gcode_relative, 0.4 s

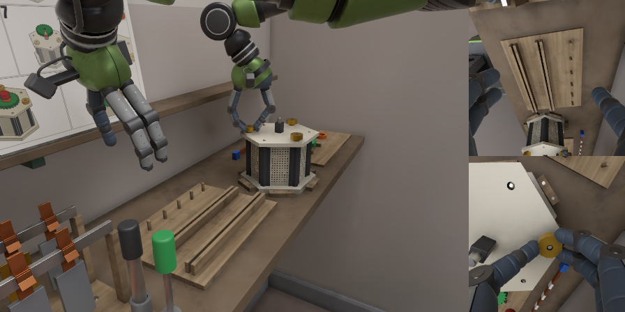R 505 45 138, 3 2 -100, 81 58 4, 14, tips 0 -15 144, 12 16 146, -12 16 146. L 475 403 202, -3 -21 -98, 99 -14 0, 99, tips 0 59 146, 12 -58 147, -12 -57 147. Base. Camera 102 666 351, 55 -75 -36, -81 -58 -3

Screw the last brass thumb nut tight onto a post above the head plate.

T1 G91 G1 X-1.4 Y2.5 Z0.1 A-0.1 B0.2 C-44.6 S0.0
T2 G91 G1 X0.0 Y0.0 Z0.0 A0.0 B0.0 C0.0 S99.7
